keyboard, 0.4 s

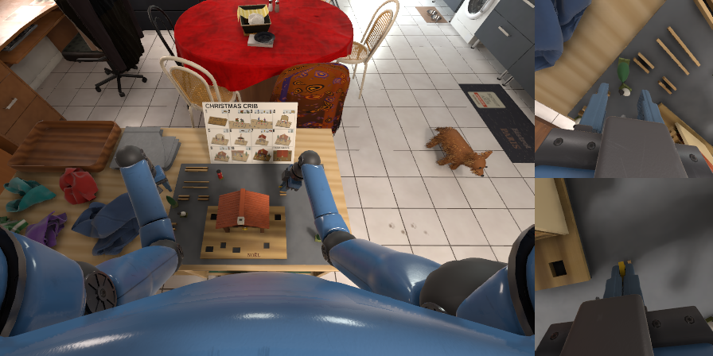R 72 835 434, -34 94 1, 4 0 100, 6. L -413 753 378, 0 100 0, 86 0 52, 43. Base. Head 0 60. Camera 910, 0 87 50, 100 0 0

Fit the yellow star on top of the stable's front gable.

R> a10 r34 s11 x6
